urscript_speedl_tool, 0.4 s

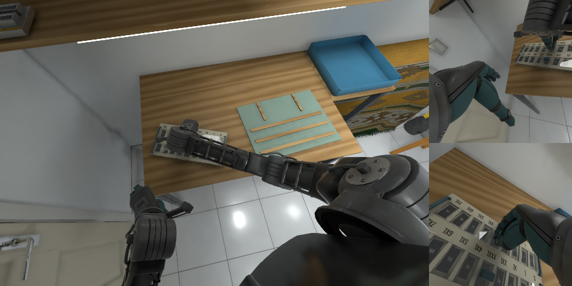R -112 720 359, 2 100 3, 17 -3 98, 8, tips 15 35 124, 23 58 126, 6 58 125, -10 43 57. L -180 577 54, 0 100 0, 71 0 -71, 96, tips 15 12 123, 21 -106 124, 4 -106 125, -13 -107 122. Base. Head -45 66. Camera 757, 0 91 41, 100 0 0

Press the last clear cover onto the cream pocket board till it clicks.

speedl(in_tool([0.000, 0.001, 0.020, 0.00, 0.00, 0.00]), a=5) # right
rq_move(255) # right
set_thumb([0.005, 0.047, -0.023]) # right
set_index([-0.002, -0.019, -0.009]) # right
set_middle([-0.002, -0.020, -0.010]) # right
set_ring([0.000, 0.000, 0.003]) # right
speedl(in_tool([0.000, 0.000, 0.000, 0.00, 0.00, 0.00]), a=5) # left
rq_move(0) # left
set_thumb([0.000, 0.000, 0.000]) # left
set_index([0.000, 0.000, 0.000]) # left
set_middle([0.000, 0.000, 0.000]) # left
set_ring([0.000, 0.000, 0.000]) # left
set_base([0.000, 0.000, 0.000])
set_head([0.00, 0.00])
